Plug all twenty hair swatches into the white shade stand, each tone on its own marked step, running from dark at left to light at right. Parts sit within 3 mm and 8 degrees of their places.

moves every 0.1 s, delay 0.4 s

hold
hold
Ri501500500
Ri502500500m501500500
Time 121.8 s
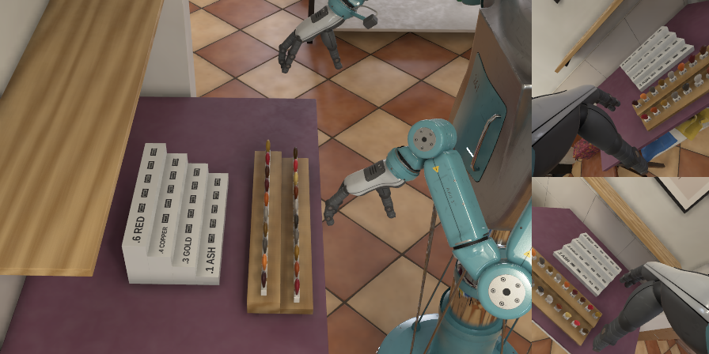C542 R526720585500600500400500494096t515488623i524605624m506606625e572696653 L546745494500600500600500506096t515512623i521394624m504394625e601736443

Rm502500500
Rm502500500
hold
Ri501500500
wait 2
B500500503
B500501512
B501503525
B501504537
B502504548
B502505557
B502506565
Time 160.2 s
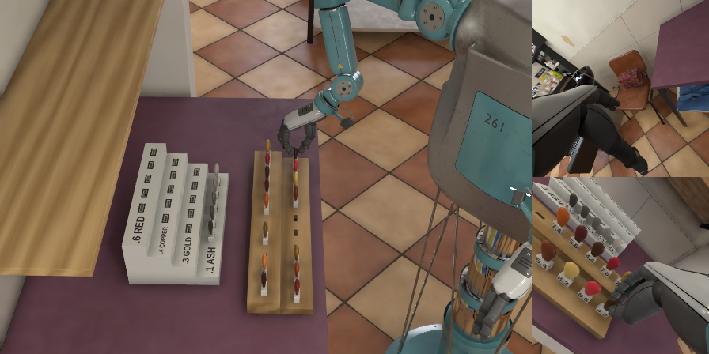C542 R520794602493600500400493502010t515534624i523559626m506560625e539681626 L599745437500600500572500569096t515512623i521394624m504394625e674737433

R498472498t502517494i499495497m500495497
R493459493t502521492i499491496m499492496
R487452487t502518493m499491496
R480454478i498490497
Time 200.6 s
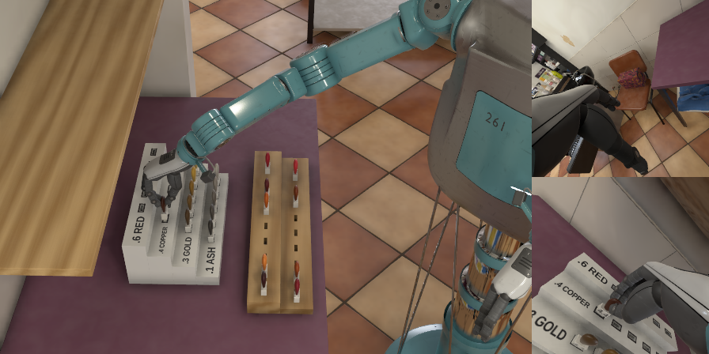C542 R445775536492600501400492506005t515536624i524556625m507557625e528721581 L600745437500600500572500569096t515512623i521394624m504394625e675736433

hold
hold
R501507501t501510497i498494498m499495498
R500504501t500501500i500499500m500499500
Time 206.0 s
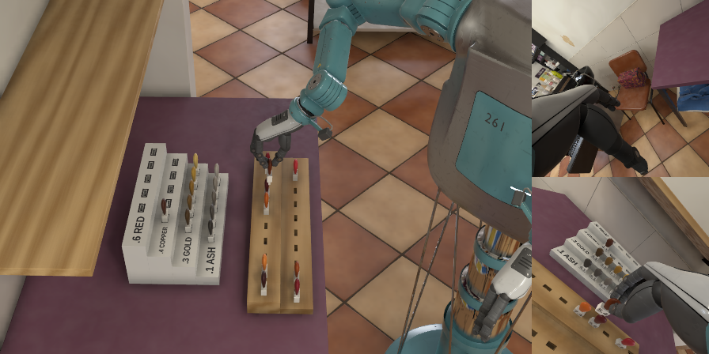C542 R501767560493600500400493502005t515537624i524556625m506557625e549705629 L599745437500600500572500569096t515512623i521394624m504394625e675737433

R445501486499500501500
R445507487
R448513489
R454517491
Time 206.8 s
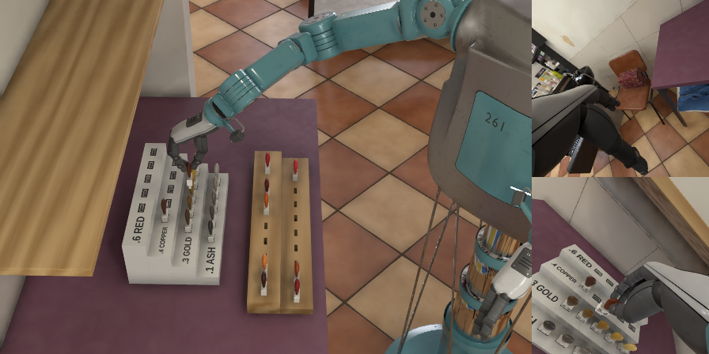C542 R456762549493600500400493502005t515537624i524556625m506557625e533715604 L599745437500600500572500569096t515512623i521394624m504394625e675736433

hold
R500500500
R499502500501502500500
R499508500502506499500
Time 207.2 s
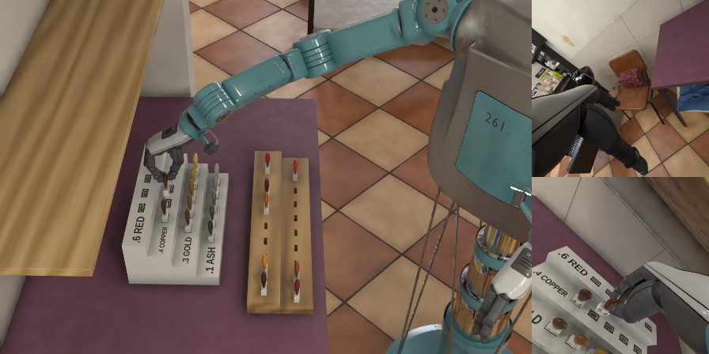C542 R445768548493600500400493502005t515537624i524556625m506557625e530718594 L599745437500600500572500569096t515512623i521394624m504394625e675736433

R499513500502508498500
R500513499
R500510500501502500500
R500508501t504519493
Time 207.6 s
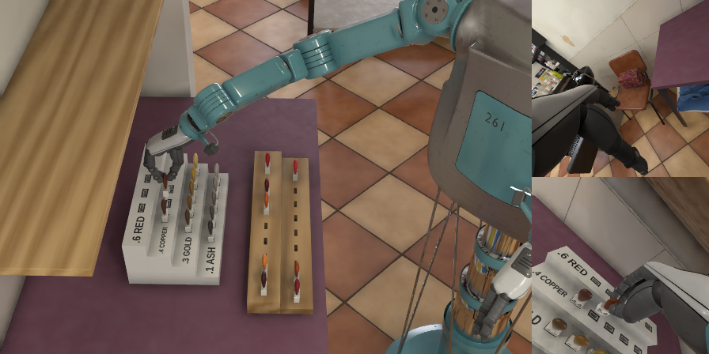C542 R445768548492600500400492503005t515537624i524556625m506557625e530719593 L599745437500600500572500569096t515512623i521394624m504394625e675736433

R500507500
hold
R500504500
hold
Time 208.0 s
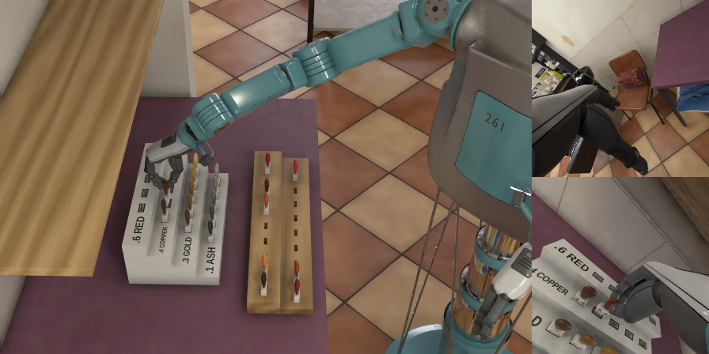C542 R445772548495600503401494510005t515537624i524556625m506557625e530721589 L599745437500600500572500569096t515512623i521394624m504394625e675736433

hold
R501506500500500501500
R502510501500499502500t503521492i498489496m499490495
R503513501
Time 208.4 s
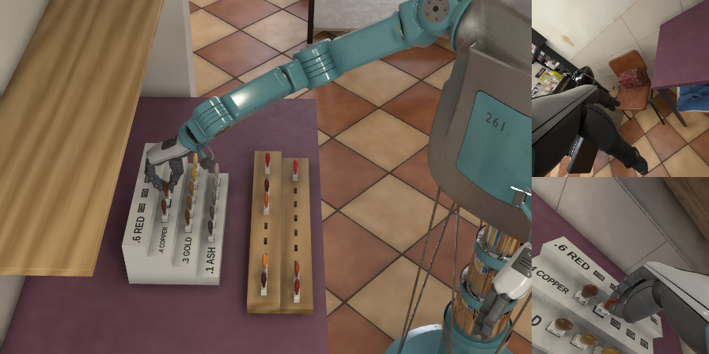C542 R445774548494600503401494511005t515537624i524556625m506557625e530721588 L600745437500600500572500569096t515512623i521394624m504394625e675736433

R503514502
R501512501i497488496
R501510501
hold
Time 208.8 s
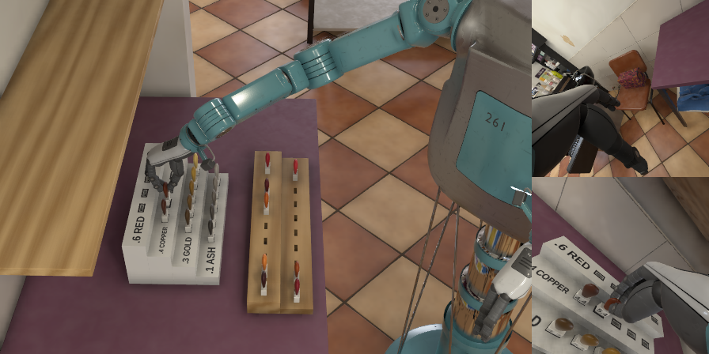C542 R445775548492600503401492510005t515537624i524556625m506557625e531722589 L600745437500600500572500569096t515512623i521394624m504394625e675736433

hold
R501507501t502511497i499494498m500495498
R500504501t501500500i501500500m500499500
R499503500t500499500i500501500m500501500
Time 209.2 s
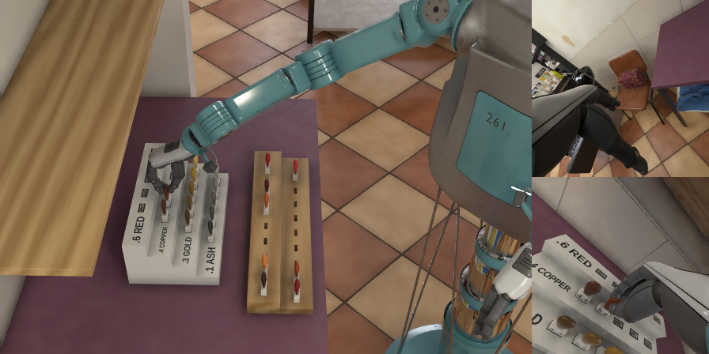C542 R445776548491600503401491510004t515537624i524556626m506557624e531723589 L600745437500600500572500569096t515512623i521394624m504394625e675736433

R499500500t500499500i500502500m500502500
R500490499t500499500i499502500m500503500
R502479498t500498500i500503500m500503500
R511474493t500495500i500505500m500504500
R522476487500499500500t500496500
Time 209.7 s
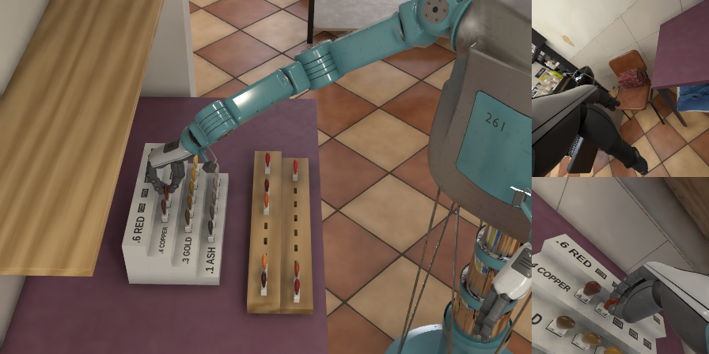C542 R445776548492600503401491510007t516536624i525557626m506557625e531722589 L600745437500600500572500569096t515512623i521394624m504394625e675736433

R532484480e503499511
R540492475500498499500
R544499472m501501500
R545505471499499499500
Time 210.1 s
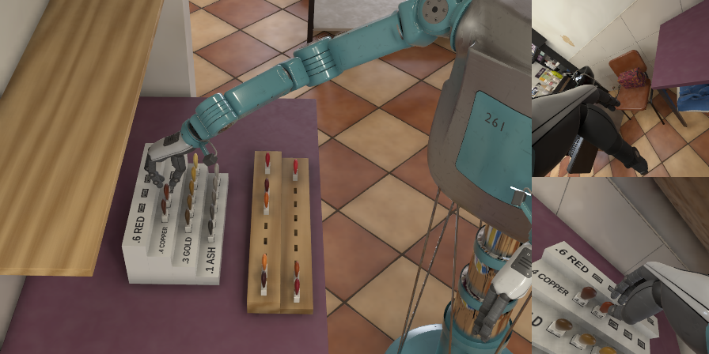C542 R447770546492600503401492510013t515533624i524561626m506561625e531721591 L599745437500600500572500569096t515512623i521394624m504394625e675736433

R544509472499499500500
R543512472
R543514473500498499500
R543515474
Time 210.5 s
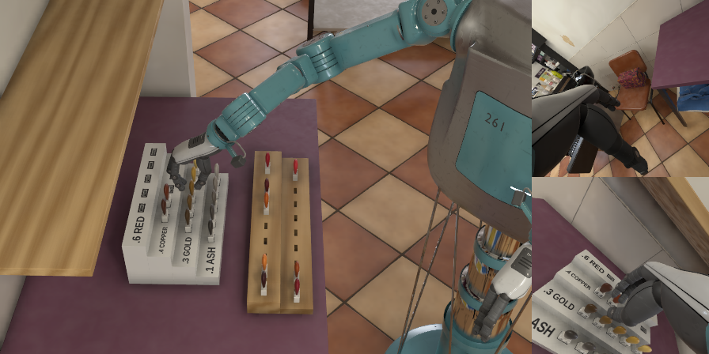C542 R462765537492600503401492508018t515530624i524563626m506563625e533722594 L599745437500600500572500569096t515512623i521394624m504394625e675736433

R544517475500499499500e512516488
R544518475499499500500
R543519476499498500500
R543521478
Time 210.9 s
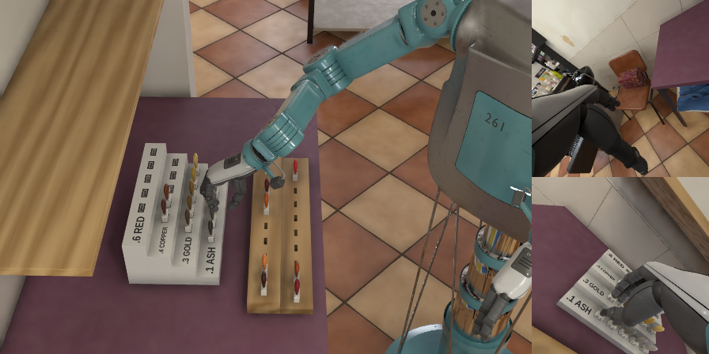C542 R481770525492600502401492506018t515530624i524563626m507563625e537730591 L599745437500600500572500569096t515512623i521394624m504394625e674736433

R541521481500499499500
R538521483500499499500
R531518487
R523513492e509507494
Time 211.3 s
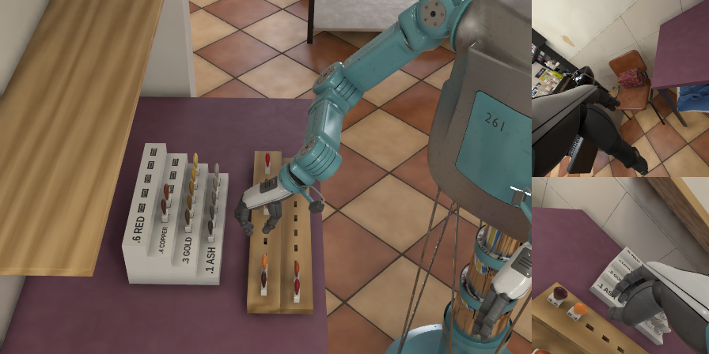C542 R499777514492600501400492504018t515530624i524563626m507563625e543737585 L599745437500600500572500569096t515512623i521394624m504394625e675736433

R512507496
R504503499
hold
hold
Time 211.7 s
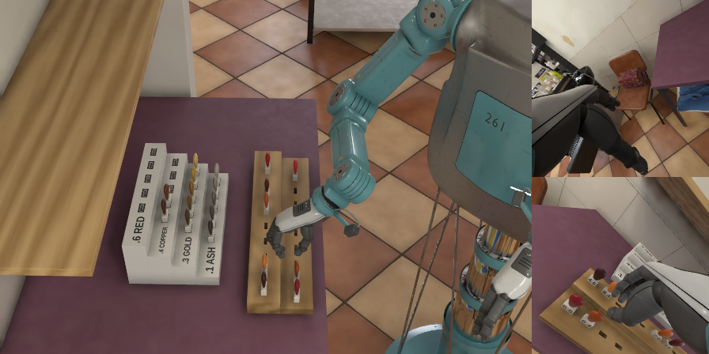C542 R515785507493600501400493503018t515530624i524563626m507563625e551743579 L599745437500600500572500569096t515512623i521394624m504394625e675736433

R499509500
R499517500t500503500i499495499m500498500
R500518500t500505500i499493499m500496500
R500514500
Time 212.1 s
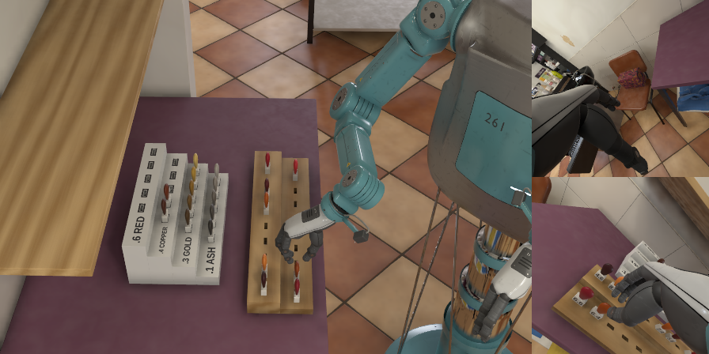C542 R518787506493600501400493503018t515530624i524563626m507563625e552744578 L599745437500600500572500569096t515512623i521394624m504394625e675736433

Rt500505500i500495500m500496500
Rt500504500i500496500m500496500
R500501500t500499500i500501500m500496500
R500499500m500495500
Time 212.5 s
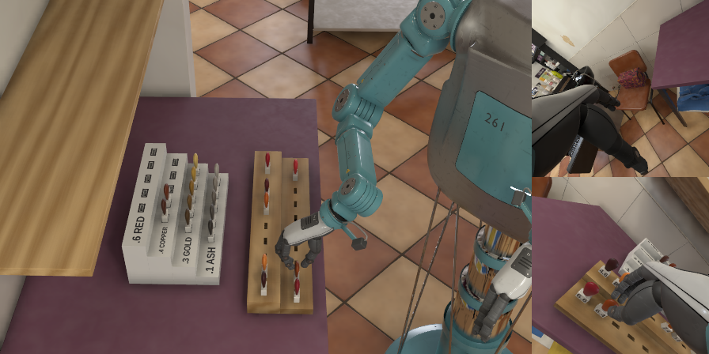C542 R518792506493600501400493503014t515532624i524560625m507562625e553745578 L599745437500600500572500569096t515512623i521394624m504394625e675736433

R500490501t500508498i499495499m499498499
R497478502t501517495i499491498m499496498
R489470508t501514496i499493498m499499498
R480468515t502514495i499493497m500496497e482486515
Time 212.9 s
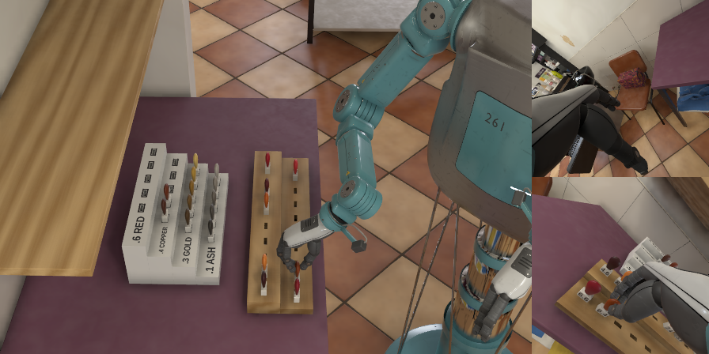C542 R518794506493600501400493503008t515534625i524557626m507557625e554745578 L599745437500600500572500569096t515512623i521394624m504394625e675736433

R471470524t502514495i498492497m500494497
R465471529500500500500
R461474531t502513496
R460477532
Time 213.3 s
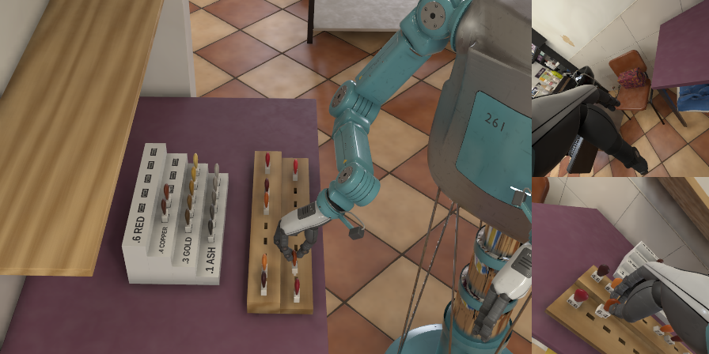C542 R515785508493600500400493502006t514537624i524556626m506558625e551744580 L599745437500600500572500569096t515512623i521394624m504394625e675736433

R459481533
R458483534e487473528
R457485534500500501500e488472526
R457487534
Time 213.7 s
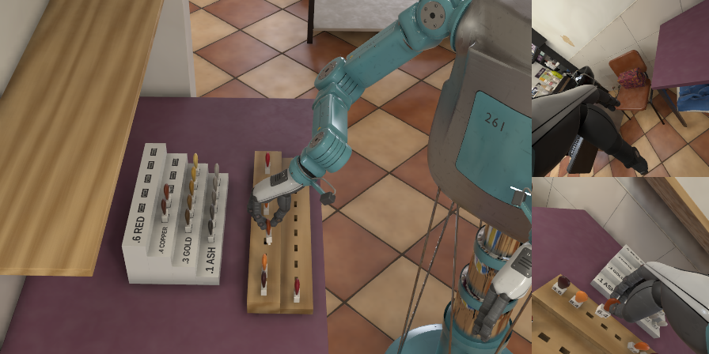C542 R500773520493600500400493502005t515537624i524556626m507557625e544736590 L599745437500600500572500569096t515512623i521394624m504394625e675736433

R456490533
R456492533
R455495533
R454498532
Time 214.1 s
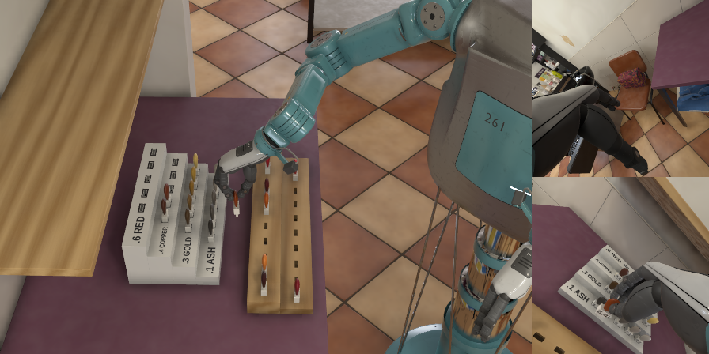C542 R483766535492600500400492502005t515537624i524556626m507557625e538725602 L599745437500600500572500569096t515512623i521394624m504394625e675736433

R455503530500500501500t503514495i498491496
R458506527t504516494i498490496m499493497
R466510520t504518493i498489495m499492496
R475511512t504519493i497489496
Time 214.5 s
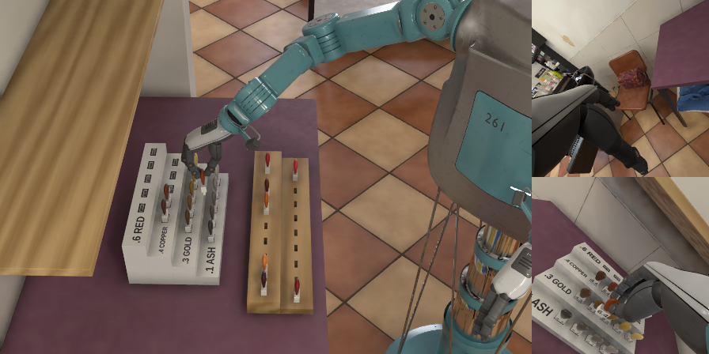C542 R464764549493600500400493502005t515537624i524556626m507557625e536717607 L599745437500600500572500569096t515512623i521394624m504394625e675736433

R487508505
Rt503516494i497490496m500493497
Rt503513496i498491497m500495498
R501500500
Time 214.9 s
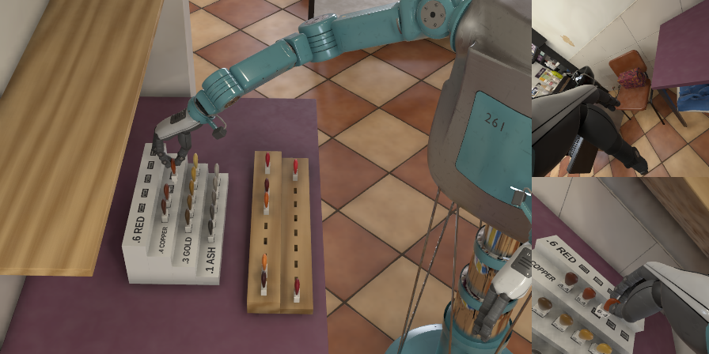C542 R448766559492600500400492502005t515537624i525556625m506557625e533715605 L599745437500600500572500569096t515512623i521394624m504394625e675736433

R500501500
R499506501498503501500
R499512501497505501500
R499513501
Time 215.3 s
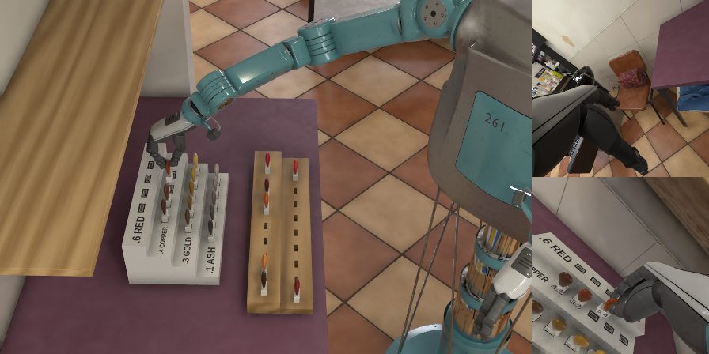C542 R445768560492600500400492502005t515537624i524557626m506557625e533716603 L599745437500600500572500569096t515512623i521394624m504394625e675736433

R500510500499502500500
R500509500
R500508500
R500505500
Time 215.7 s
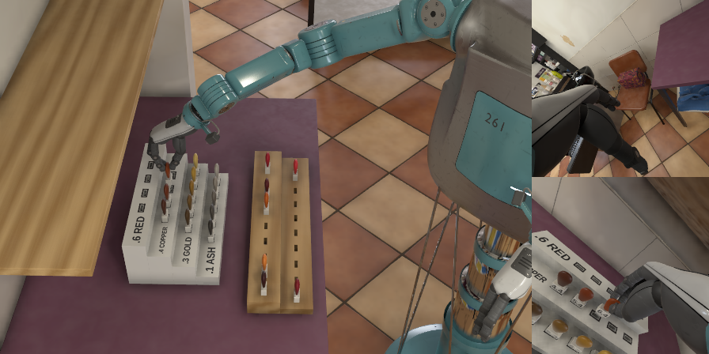C542 R445771560491600498401491507005t515537624i524557626m506557625e533717602 L599745437500600500572500569096t515512623i521394624m504394625e675736433

Rt503515495i498489496m500494497
Rt504517494m499493497
Rt504519493i498487495m499492496
R501505500t504520492
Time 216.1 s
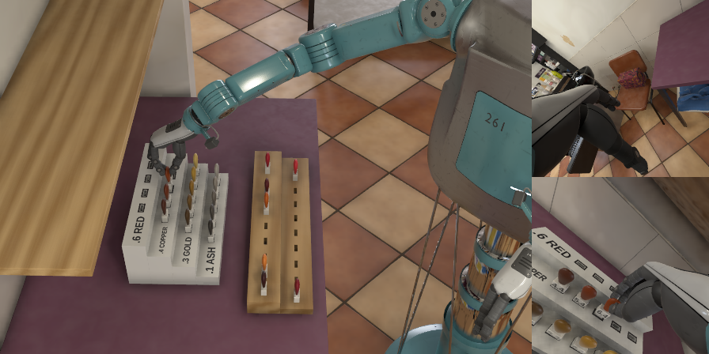C542 R445773560491600497401491508005t515537624i524557626m506557625e534719601 L600745437500600500572500569096t515512623i521394624m504394625e675736433

R502508501501500502500t504521492i497486494m500491496
R503511501501500504500
R503515501
R502516501
R502515501
R502513501
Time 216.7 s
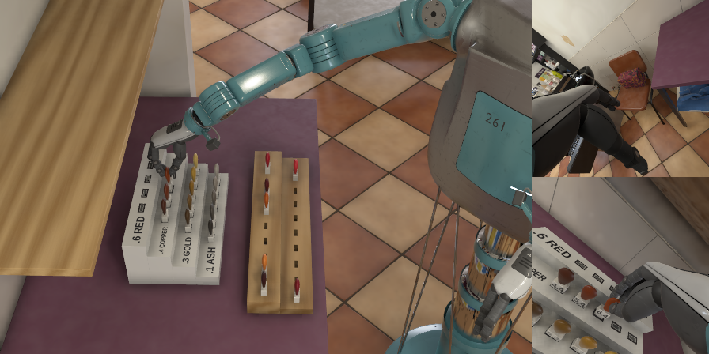C542 R445774560488599498401488508004t515537624i525556626m506557625e534719601 L600745437500600500572500569096t515512623i521394624m504394625e675736433

hold
hold
R501507501t502510496i498493497m499496498
R500504500t500499500i500499500m500499500
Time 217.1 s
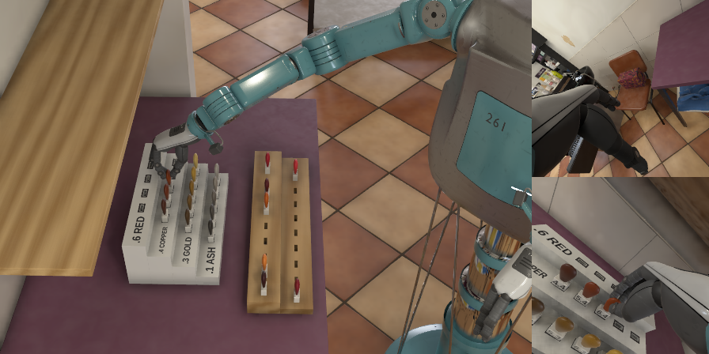C542 R445776560486599498401486508004t515537624i525556626m507557625e535721601 L600745437500600500572500569096t515512623i521394624m504394625e675736433

R500503500i500501500m500501500e498497501
R500499500t500499500i500502500m500502500
R501490500t500499500i500502500m500503500
R503480499t500498500i500503500m500503500
R514477498500499499500t500495500i500506500m500504500
R528483496t500496500i499505500
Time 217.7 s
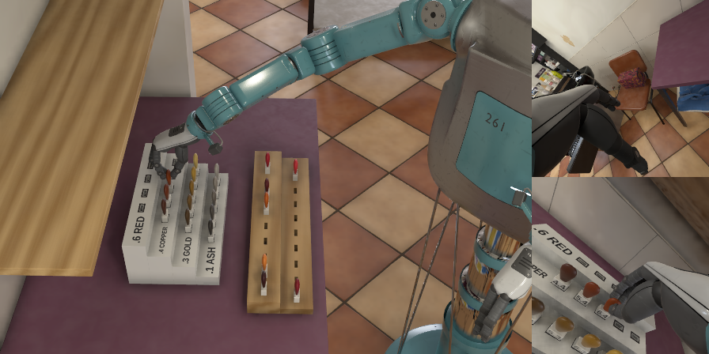C542 R445776560487599498401487508007t515535624i525557626m507558625e535720602 L599745437500600500572500569096t515512623i521394624m504394625e675737433

R541495495501498498500i499503500
R549507494
R552515494501499498500
R553518494501499498500
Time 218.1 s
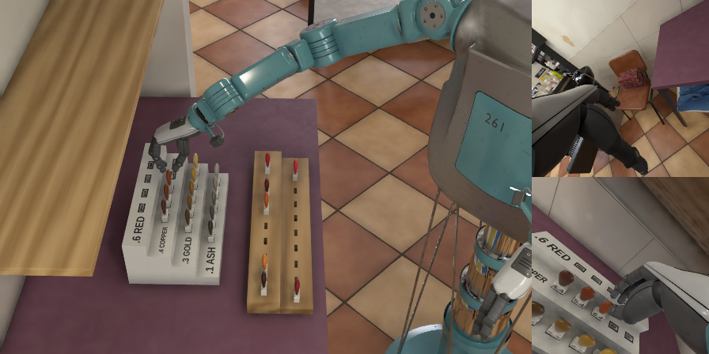C542 R448770559487599498401488507013t515533624i525561626m507561625e535717605 L599745437500600500572500569096t515512623i521394624m504394625e674737433

R552518495501498498500
R552518495500498498500e514501513
R551517496500499498500
R547515497501499498500
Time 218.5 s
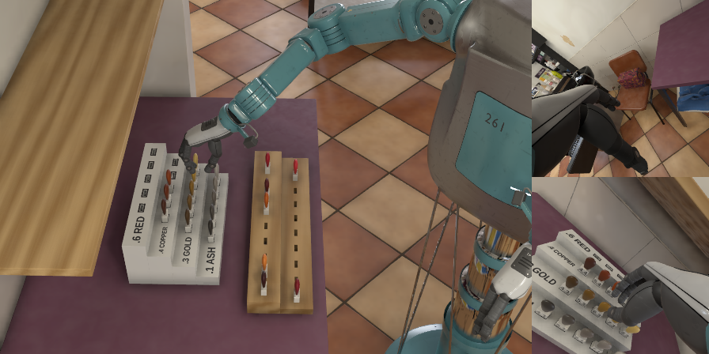C542 R467771557489599499401489505018t515531624i524564626m507563625e540715615 L599745437500600500572500569096t515512623i521394624m504394625e674737433

R539511498501499498500
R529508498
R516504499
R505502500
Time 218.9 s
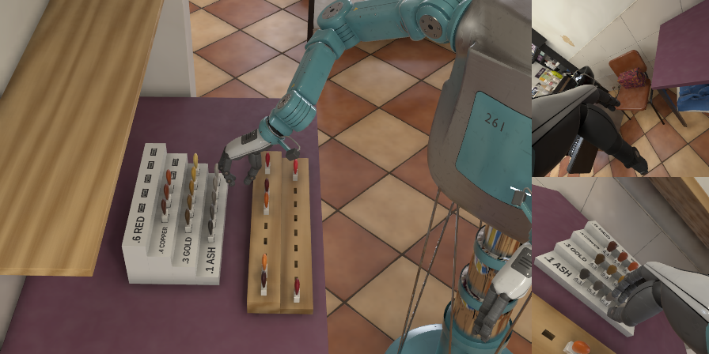C542 R486777555491600499400491503018t515531624i524564626m507563625e546716621 L599745437500600500572500569096t515512623i521394624m504394625e674737433

hold
hold
R500510500
R500518500t500503500i500496499m500498500
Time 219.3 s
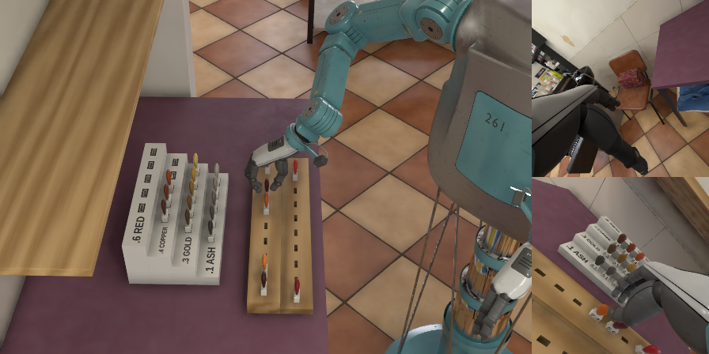C542 R502782554493600500400493502018t515531624i524564626m507563625e551718622 L599745437500600500572500569096t515512623i521394624m504394625e674737433

R500519500t500505500i500493499m500496500
R500514500t500505500i500494500m500496500
R500507500t500505500i500496500m500496500
Rt500504500i500495500m500496500
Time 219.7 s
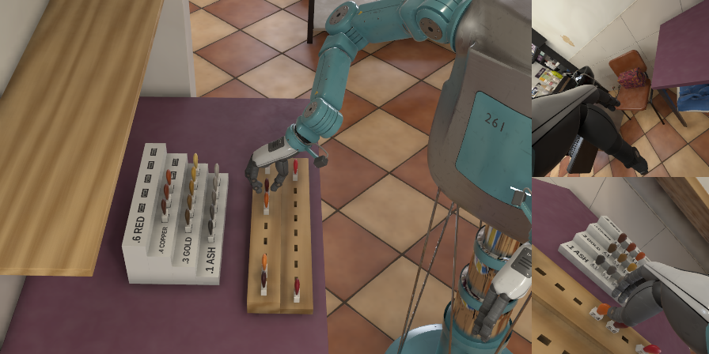C542 R502783554493600500400493502018t515531624i524564626m507563625e551719622 L599745437500600500572500569096t515512623i521394624m504394625e674737433

Rt500501500i500499500m499500500
R500499500t501507497i499496498m499497498
R500491500t502515494i498494497m499494497
R498481501t502520492i498491496m500492496e492486505
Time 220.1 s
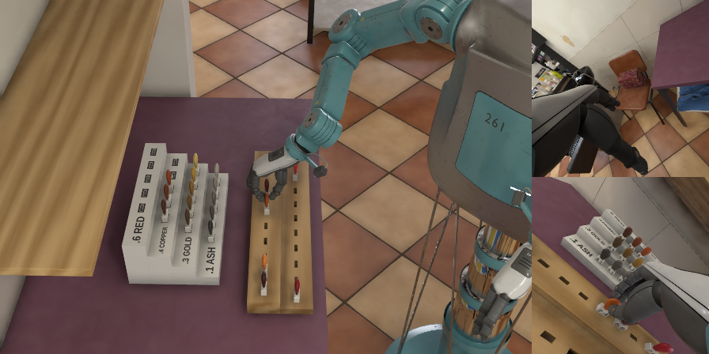C542 R502789554493600500400493502009t515535624i524558626m507559625e553722621 L599745437500600500572500569096t515512623i521394624m504394625e674737433

R491475503t502518493e487479506
R482473506
R472472510
R464472513
